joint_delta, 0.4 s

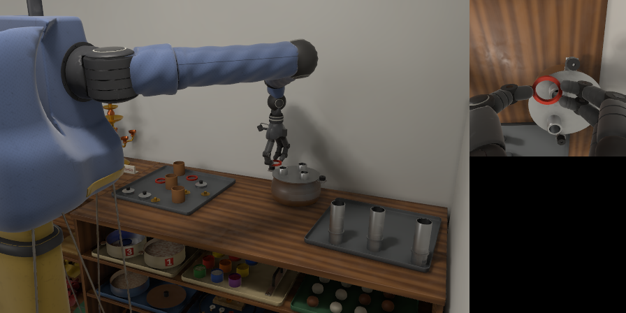R joints 94 42 -111 81 -72 5 135, 870 -380 171, 1 1 -100, 99 -11 1, 44, tips 0 -36 159, 15 30 160, -15 31 161. Torso joints 820. Base. Camera -838 -1066 823, 84 43 -32, 46 -89 -1

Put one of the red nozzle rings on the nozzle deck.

R505537496432488519487485t500505498i500497499m500495499 T504 B500500500
